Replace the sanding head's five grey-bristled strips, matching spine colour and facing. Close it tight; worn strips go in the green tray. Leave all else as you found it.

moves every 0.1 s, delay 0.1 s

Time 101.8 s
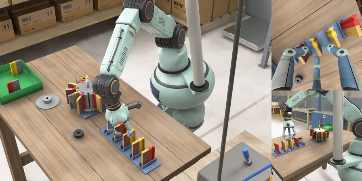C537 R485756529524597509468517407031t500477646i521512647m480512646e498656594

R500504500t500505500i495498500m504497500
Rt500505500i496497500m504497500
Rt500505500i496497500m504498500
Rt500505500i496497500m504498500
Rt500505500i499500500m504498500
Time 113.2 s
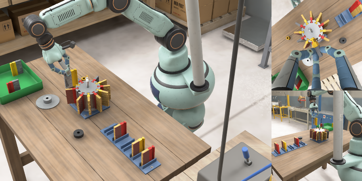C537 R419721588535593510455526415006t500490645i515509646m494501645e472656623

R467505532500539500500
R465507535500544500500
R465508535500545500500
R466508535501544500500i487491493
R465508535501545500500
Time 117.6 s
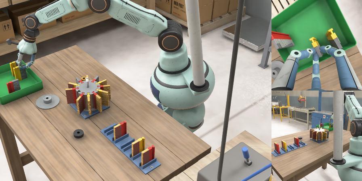C537 R350757651465592484530527591010t500489645i517509646m492501644e454671655

R500478500t500485501i512507500m485510501
R501468499500499500500t500484501i513508500m484512502
R504464496500497499500t500487501i507505500
R512472488500492499500i500501500m493506501
R523482478500485499500
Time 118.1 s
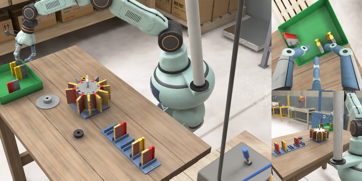C537 R353743648466592482525527593043t500471646i528516646m476513646e458664655

R534492468501478499500
R541498462501474499500
R543500459501472499500
R544500457500471499500
R546501456500470499500
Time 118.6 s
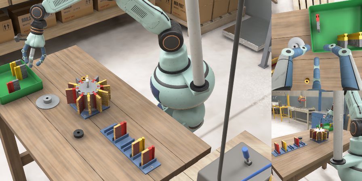C537 R375741628478593471480525595042t500471647i526515646m475514646e469651649

R546501456501470499500
R546500456501470499500
R545500456501470499500
R545501457501471499500
R545501456501471499500
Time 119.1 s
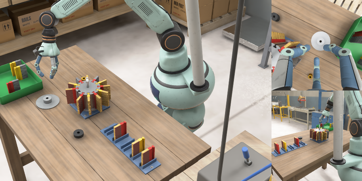C537 R400741605496594467433522571042t500471647i526515646m475514646e478644642

R545500456501471499500
R545500456501470499500
R544501457500471500500
R545501456500471500500
R546501456501471500500
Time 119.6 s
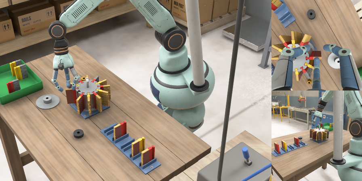C537 R425742581513595471406521526042t500471647i526515646m475514646e485641633

R545500456501471500500
R545500457500471500500
R546501455500470500500
R545501456500471500500
R545501456500472501500
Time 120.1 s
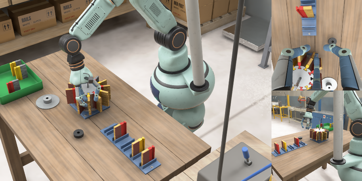C537 R451742558524596484406520473042t500471647i526515646m475514646e490642621

R545500457500472501500
R545501456500471500500
R545501456500471500500
R546501456499471501500
R546501457499472501500
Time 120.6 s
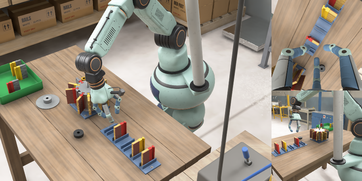C537 R475742535527596499433518428042t500471647i526515646m475514646e496648605

R545501458499472501500
R538504464499476500500
R530508471499482500500
R519514482499488500500
R509517492
